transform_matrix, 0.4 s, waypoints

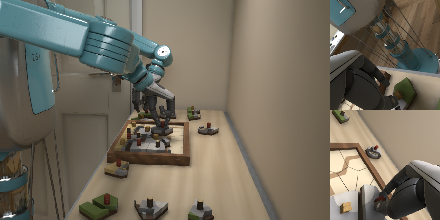R 467 60 87, 4 3 -100, 96 29 4, 0, tips 15 36 125, 16 60 126, 7 44 70. L 399 308 69, 0 0 -100, 70 72 0, 11, tips 15 -28 125, 15 -65 126, 6 -44 74. Base. Camera 421 -944 377, 5 97 -24, 100 -5 2
right matrix: -0.293 0.955 0.037 0.467 0.956 0.292 0.029 0.060 0.017 0.044 -0.999 0.087; gripper: 0.000; thumb: 0.015 0.036 0.125; index: 0.016 0.060 0.126; middle: 0.007 0.044 0.070
left matrix: -0.716 0.698 -0.003 0.399 0.698 0.716 -0.001 0.308 0.001 -0.003 -1.000 0.069; gripper: 0.011; thumb: 0.015 -0.028 0.125; index: 0.015 -0.065 0.126; middle: 0.006 -0.044 0.074
base: 0.000 0.000 0.000

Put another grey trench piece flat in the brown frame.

right matrix: -0.284 0.958 0.045 0.467 0.959 0.284 0.027 0.060 0.013 0.051 -0.999 0.069; thumb: 0.016 0.041 0.123; index: 0.016 0.056 0.125; middle: 0.006 0.044 0.070
left matrix: -0.715 0.699 0.006 0.400 0.699 0.715 -0.003 0.307 -0.006 0.002 -1.000 0.047; gripper: 0.001; thumb: 0.015 -0.036 0.125; index: 0.016 -0.057 0.126; middle: 0.007 -0.044 0.074
